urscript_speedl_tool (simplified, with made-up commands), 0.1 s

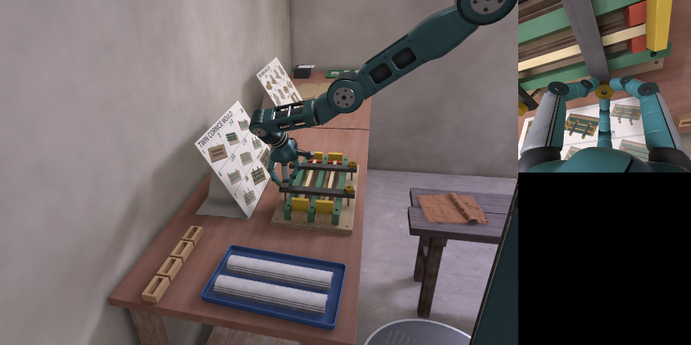R 40 614 1054, 0 100 0, -88 0 -48, 21, tips 0 -18 150, 15 9 150, -19 11 151. Base. Camera 701, -4 47 88, 100 8 0

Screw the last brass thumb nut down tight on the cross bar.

speedl(in_tool([0.000, 0.000, 0.000, -0.03, 0.02, -0.04]), a=5)
rq_move(244)
set_thumb([0.000, -0.026, 0.024])
set_index([0.026, 0.019, 0.041])
set_middle([-0.035, 0.018, 0.041])
set_base([0.000, 0.000, 0.00])
